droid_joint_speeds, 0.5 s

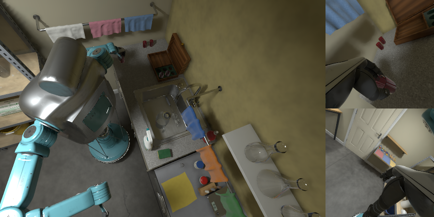R joints 115 67 -121 117 -78 115 12, 290 -402 332, 0 0 -100, -82 -58 0, 96, tips 15 -12 123, 21 106 124, 4 106 125. L joints -60 -1 63 111 28 -48 43, -99 606 108, 0 0 -100, 0 -100 0, 35, tips 15 -20 124, 21 -70 125, 4 -70 125. Torso joints 546. Base. Camera 470 -226 1278, -3 42 -91, 91 39 15

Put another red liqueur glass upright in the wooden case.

[-0.01, 0.00, 0.00, 0.00, -0.01, -0.01, 0.00, 0.00, 0.000, 0.000, 0.000, 0.000, 0.000, 0.000, 0.000, 0.000, 0.000, 0.37, 0.44, -0.02, 0.11, -0.25, -0.64, 0.26, 0.80, 0.000, -0.011, -0.002, -0.001, 0.006, -0.001, 0.000, 0.000, 0.000, 0.003, 0.000, 0.000, 0.000]
